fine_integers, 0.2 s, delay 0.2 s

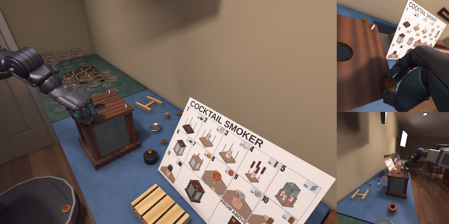R 308 -589 1077, 0 0 -100, 54 -84 0, 20, tips 14 28 121, 24 64 123, 5 63 121, -8 30 72, -16 30 63. Base. Camera 71 -1134 1457, 64 52 -56, 61 -79 -2
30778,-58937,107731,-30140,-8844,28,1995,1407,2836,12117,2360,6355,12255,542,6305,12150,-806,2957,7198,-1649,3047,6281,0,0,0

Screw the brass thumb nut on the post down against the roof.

30780,-58955,107918,-31122,4890,-50,542,1723,4409,11590,2253,5712,12119,537,5757,11945,-795,2793,6587,-1578,3025,5912,15,9,-1
